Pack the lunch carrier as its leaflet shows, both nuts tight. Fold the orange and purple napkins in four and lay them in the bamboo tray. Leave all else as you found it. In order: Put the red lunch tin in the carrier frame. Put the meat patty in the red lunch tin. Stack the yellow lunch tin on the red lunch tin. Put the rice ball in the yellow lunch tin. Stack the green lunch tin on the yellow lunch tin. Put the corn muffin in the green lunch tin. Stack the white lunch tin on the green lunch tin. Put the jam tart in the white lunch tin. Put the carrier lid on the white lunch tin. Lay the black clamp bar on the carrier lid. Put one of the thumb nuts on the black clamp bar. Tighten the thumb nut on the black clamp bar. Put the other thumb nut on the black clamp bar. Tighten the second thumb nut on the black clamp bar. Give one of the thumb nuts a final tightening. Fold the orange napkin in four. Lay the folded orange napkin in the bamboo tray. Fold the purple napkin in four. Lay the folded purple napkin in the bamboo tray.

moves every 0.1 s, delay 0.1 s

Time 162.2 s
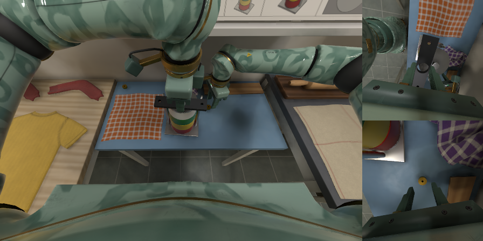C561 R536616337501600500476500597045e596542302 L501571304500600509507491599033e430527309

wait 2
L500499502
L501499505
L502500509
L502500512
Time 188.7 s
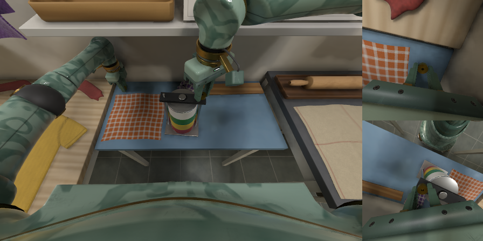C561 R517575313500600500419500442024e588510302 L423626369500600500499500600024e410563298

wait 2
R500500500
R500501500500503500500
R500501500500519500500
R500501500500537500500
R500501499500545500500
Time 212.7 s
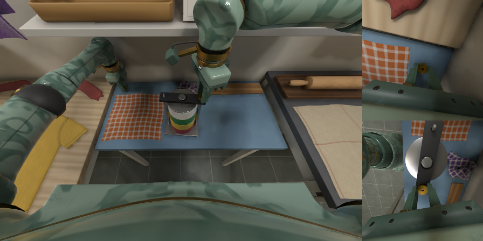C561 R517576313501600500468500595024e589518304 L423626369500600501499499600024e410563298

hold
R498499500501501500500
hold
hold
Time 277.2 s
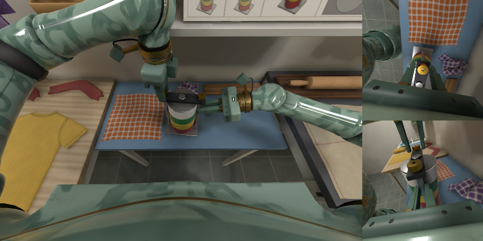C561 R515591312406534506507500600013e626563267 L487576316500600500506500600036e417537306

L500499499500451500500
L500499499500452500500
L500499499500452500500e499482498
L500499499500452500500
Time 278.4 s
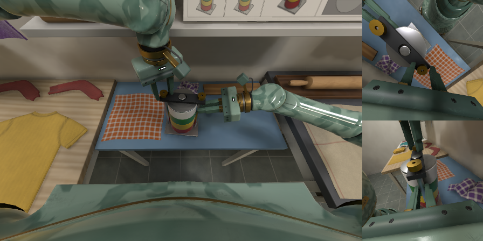C561 R515591312406534507507500600013e625563267 L487576316501600500417500444036e416511302

hold
L500499499
L500499499500500500464
hold
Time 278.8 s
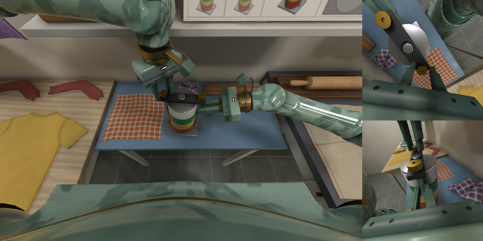C561 R515591312406534507507500600013e626563267 L487576316501600500422500437036e417510302

hold
hold
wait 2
L499499499500521500500
L499499499500542500500
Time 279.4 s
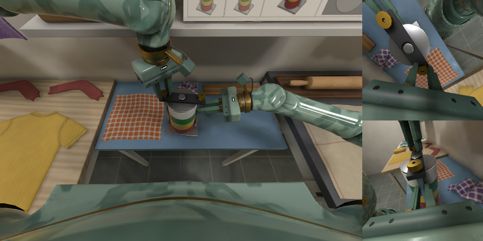C561 R515591312406534506507500600013e625563267 L487576316501600500422500437024e417510302

L499499499500549500500
L500499499500549499500e498523505
L500499500500548499500
L501499500500548499500
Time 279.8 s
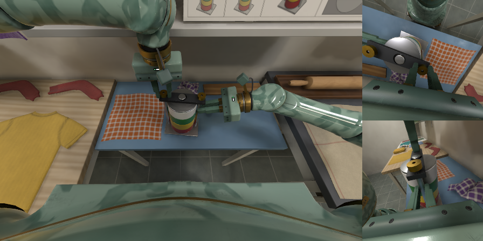C561 R515591312406534506507500600013e626563267 L487576316500600499400500501024e416518304

L501499500501548499500
L501499500501548499500e500521503
L501499499500549499500
L502499499500549499500
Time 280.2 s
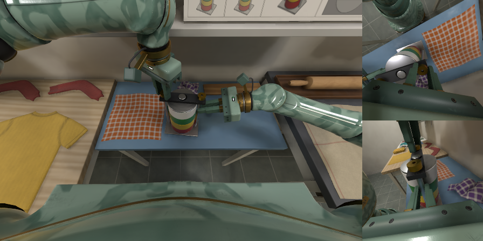C561 R515591312406534507507500600013e626563267 L487576316500600500427500568024e415527305

L502499499500549499500e504521502
L502499499500549499500
L502499498500548499500
L502499498500545499500e505519501
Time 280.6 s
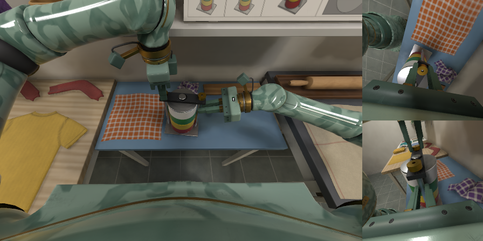C561 R515591312406534507507500600013e626563267 L487576316500600500493500600024e416535306

L502499498500529500500
hold
L501499497500502500500
hold
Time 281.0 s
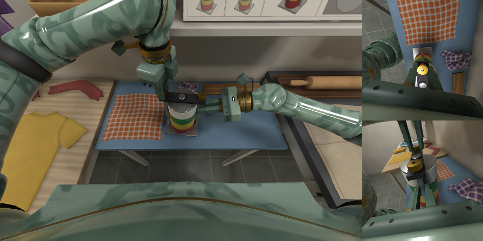C561 R515591312406534506507500600013e626563267 L487576316500600500536500593025e418540306

L501499498500500500511
R500500499
hold
L500500499
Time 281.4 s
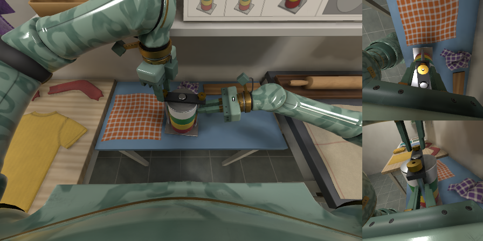C561 R515591312406534507507500600013e626563267 L487576316500600500536500593036e418540306

L500500499500496500500
L500500499500479500500
L500499499500461500500e496487499
L500499499499453499500
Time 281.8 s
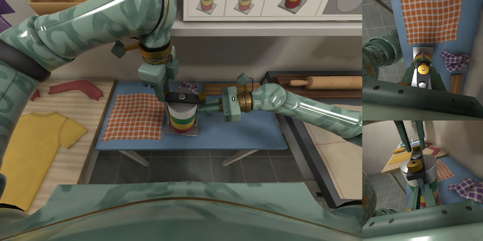C561 R515591312406534507507500600013e626563267 L487576316500600500530500595036e417538306

L500499499499452500500
L499499499500452500500e498481499
L500499499500451500500
L500499499500451500500
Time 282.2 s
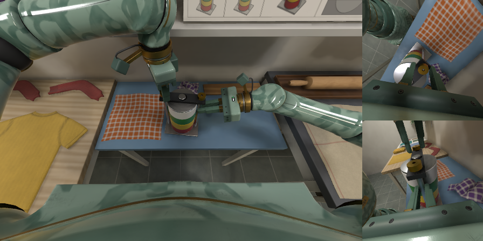C561 R515591312406534507507500600013e625563267 L487576316500600500452500588036e416531306

L500499499500452500500
L500500499500452500500e499483497
L500499499500452500500
L500499499500452500500
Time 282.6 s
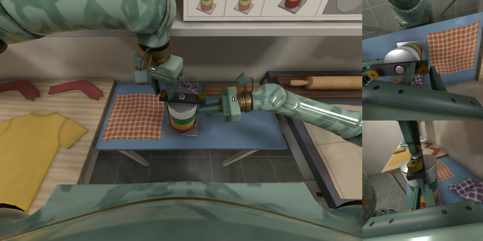C561 R515591312406534507507500600013e626563267 L487576316500600500405500531036e415521304

L500499498500451500500e502482496
L500499499500451500500
L500499499500455500500
L500499499499473500500
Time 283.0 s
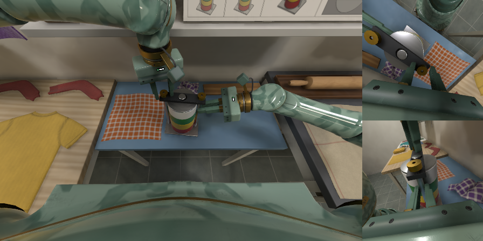C561 R515591312406534507507500600013e626563267 L487576316500600500409500458036e416513303

L499499499500491500500
hold
hold
L500500499500501500464
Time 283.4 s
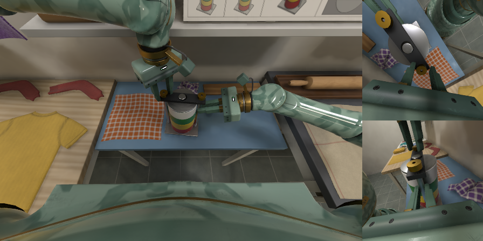C561 R515591312406534507507500600013e626563267 L487576316500600500422500437036e417510302

hold
hold
hold
hold
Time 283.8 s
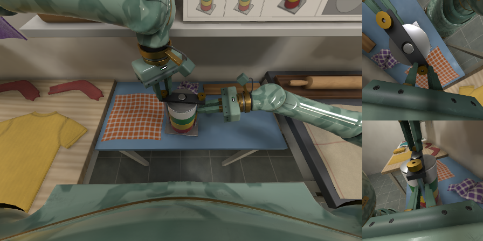C561 R515591312406534507507500600013e625564267 L487576316500600500422500437025e417510302

hold
L499500499500521500500
L499500499500542500500
L500499499500548500500e498523506
L500499499500549500500
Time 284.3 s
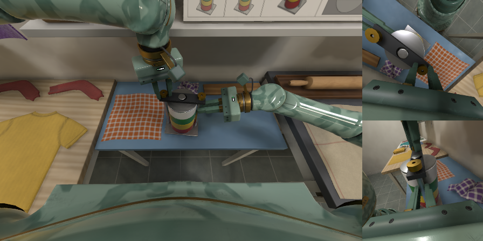C561 R515591312406534507507500600013e625564267 L487576316500600500404500473026e416513302

L500500499500549500500
L500500499500549500500
L501500499500550499500
L501500500500550499500e500522503
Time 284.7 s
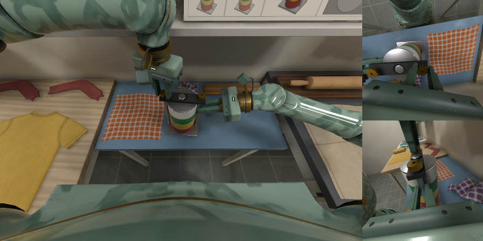C561 R515591312406534507507500600013e626563267 L487576316500600500411500545025e415522304

L502500499500549499500
L502500499500549500500e503522503
L502500498500549500500
L501500498500549500500
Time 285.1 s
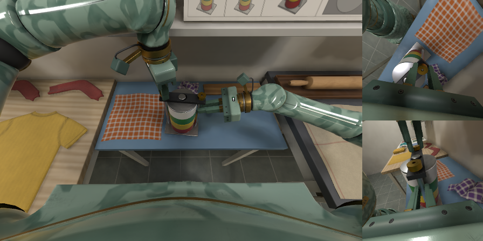C561 R515591312406534507507500600013e626563267 L487576316500600500465500594025e416531306

L501500498500550499500e504521501
L501499498500546499500
L501500498500528500500
L501500498500510500500
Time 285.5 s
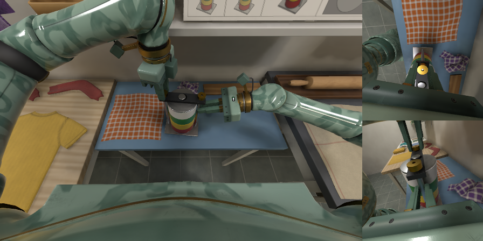C561 R515591312406534507507500600013e626563267 L487576316501600500528500596026e417539306

hold
hold
L500500498500500500511
hold
hold
